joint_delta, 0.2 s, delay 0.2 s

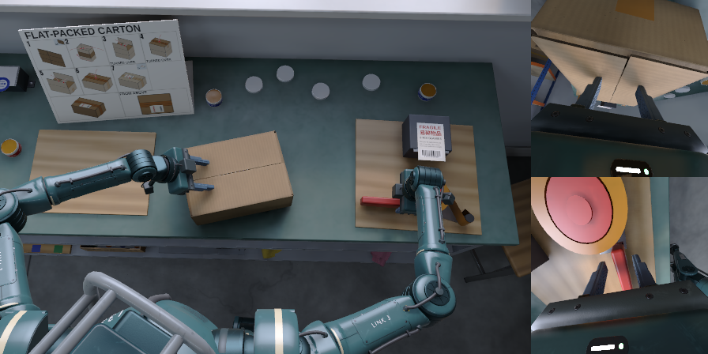R joints 51 68 -67 61 84 -70 -94, 439 -569 59, 1 0 -100, -100 8 -1, 45. L joints 76 27 -99 91 88 -37 -18, 489 -33 130, 15 -62 -77, 98 22 1, 60. Torso joints 489. Base. Camera 123 -194 1265, 30 0 -95, 1 -100 0

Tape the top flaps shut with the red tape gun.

R479468496452501532480500 L495495497493502499497499 B500500500
